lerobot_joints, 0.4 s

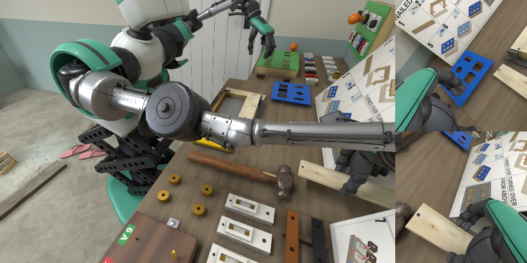R joints 108 13 -41 21 80 -97 -76, 715 -178 863, 0 0 -100, 11 99 0, 43, tips 15 18 124, 23 75 125, 6 76 125, -10 42 59, -22 41 53. L joints 92 104 -46 125 107 -72 3, 446 348 944, 0 0 -100, -92 38 0, 58, tips 15 -10 124, 24 -84 126, 7 -83 125, -10 -40 66, -21 -39 59. Torso joints 95. Base. Camera 536 -516 1185, -32 72 -62, 92 39 -2
{"right_j1.pos": 107.8, "right_j2.pos": 13.5, "right_j3.pos": -41.1, "right_j4.pos": 21.3, "right_j5.pos": 80.4, "right_j6.pos": -96.9, "right_j7.pos": -75.9, "right_grip.pos": 45, "right_thumb_x.pos": 14.9, "right_thumb_y.pos": 17.6, "right_thumb_z.pos": 124.2, "right_index_x.pos": 23.3, "right_index_y.pos": 75.4, "right_index_z.pos": 124.9, "right_middle_x.pos": 5.9, "right_middle_y.pos": 75.7, "right_middle_z.pos": 124.9, "right_ring_x.pos": -10.1, "right_ring_y.pos": 41.5, "right_ring_z.pos": 58.8, "right_little_x.pos": -21.9, "right_little_y.pos": 40.9, "right_little_z.pos": 53.4, "left_j1.pos": 92.0, "left_j2.pos": 104.0, "left_j3.pos": -46.1, "left_j4.pos": 124.9, "left_j5.pos": 107.2, "left_j6.pos": -71.7, "left_j7.pos": 3.3, "left_grip.pos": 61, "left_thumb_x.pos": 14.7, "left_thumb_y.pos": -9.9, "left_thumb_z.pos": 124.4, "left_index_x.pos": 24.2, "left_index_y.pos": -83.6, "left_index_z.pos": 125.7, "left_middle_x.pos": 6.8, "left_middle_y.pos": -83.3, "left_middle_z.pos": 125.4, "left_ring_x.pos": -9.7, "left_ring_y.pos": -40.2, "left_ring_z.pos": 66.0, "left_little_x.pos": -21.4, "left_little_y.pos": -39.1, "left_little_z.pos": 59.3, "t1.pos": 95.3, "forward.pos": 0.0, "left.pos": 0.0, "turn_left.pos": 0.0}

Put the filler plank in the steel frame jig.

{"right_j1.pos": 96.6, "right_j2.pos": 25.6, "right_j3.pos": -41.0, "right_j4.pos": 52.8, "right_j5.pos": 86.8, "right_j6.pos": -98.2, "right_j7.pos": -60.3, "right_grip.pos": 30, "right_thumb_x.pos": 15.1, "right_thumb_y.pos": 23.6, "right_thumb_z.pos": 123.5, "right_index_x.pos": 23.0, "right_index_y.pos": 72.6, "right_index_z.pos": 124.4, "right_middle_x.pos": 5.7, "right_middle_y.pos": 72.8, "right_middle_z.pos": 124.3, "right_ring_x.pos": -10.1, "right_ring_y.pos": 41.6, "right_ring_z.pos": 58.5, "right_little_x.pos": -21.6, "right_little_y.pos": 41.0, "right_little_z.pos": 53.4, "left_j1.pos": 92.0, "left_j2.pos": 104.0, "left_j3.pos": -46.1, "left_j4.pos": 125.0, "left_j5.pos": 107.2, "left_j6.pos": -71.6, "left_j7.pos": 3.3, "left_grip.pos": 61, "left_thumb_x.pos": 14.8, "left_thumb_y.pos": -9.3, "left_thumb_z.pos": 124.4, "left_index_x.pos": 24.2, "left_index_y.pos": -83.0, "left_index_z.pos": 125.7, "left_middle_x.pos": 6.8, "left_middle_y.pos": -82.7, "left_middle_z.pos": 125.4, "left_ring_x.pos": -9.7, "left_ring_y.pos": -40.2, "left_ring_z.pos": 66.1, "left_little_x.pos": -21.2, "left_little_y.pos": -39.1, "left_little_z.pos": 59.4, "t1.pos": 95.3, "forward.pos": -0.1, "left.pos": 0.1, "turn_left.pos": 0.0}
